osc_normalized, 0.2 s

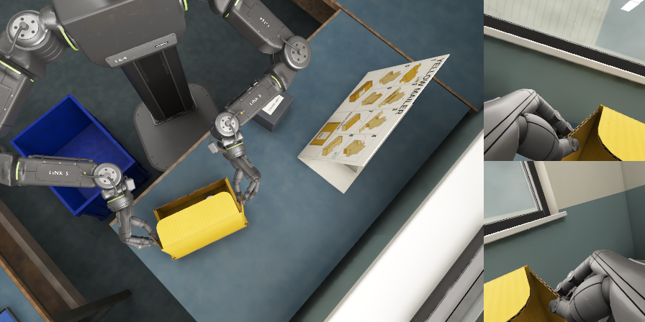R 593 -169 182, 67 56 -48, 69 -71 14, 0, tips 16 32 104, 19 43 106, 3 40 104, -10 42 101, -23 40 92. L 589 87 183, 69 -55 -47, -68 -72 -15, 0, tips 15 -32 104, 18 -44 106, 3 -41 105, -10 -39 101, -23 -39 92. Base. Camera 704 27 1045, -24 11 -96, 41 91 1

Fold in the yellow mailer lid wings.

[0.000, 0.000, 0.000, 0.000, 0.000, 0.000, 1.00, 0.000, 0.000, 0.000, 0.000, 0.000, 0.000, 0.000, 0.000, 0.000, 0.000, 0.000, 0.000, 0.000, 0.000, 0.000, 0.000, 0.000, 0.000, 0.000, 0.000, 0.000, 1.00, 0.000, 0.000, 0.000, 0.000, 0.000, 0.000, 0.000, 0.000, 0.000, 0.000, 0.000, 0.000, 0.000, 0.000, 0.000, 0.000, 0.000, 0.000]
